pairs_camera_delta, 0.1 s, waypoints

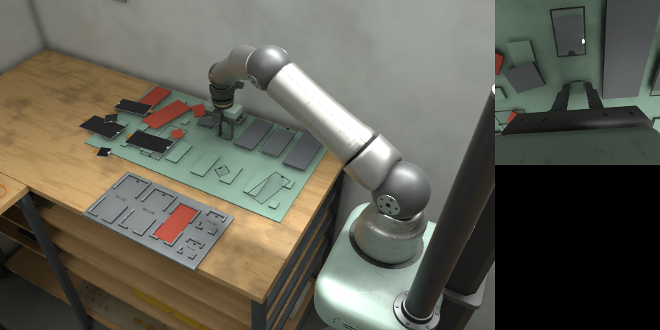R -73 -100 1525, 1 73 69, 87 33 -36, 32. Base. Camera 990, -1 -73 -69

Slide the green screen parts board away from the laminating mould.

position x=+0 y=+0 z=+0 rotation rx=+0.6 ry=+0.4 rz=-0.3 grip=-19 | base forward=+0 left=+0 turn_left=+0.0
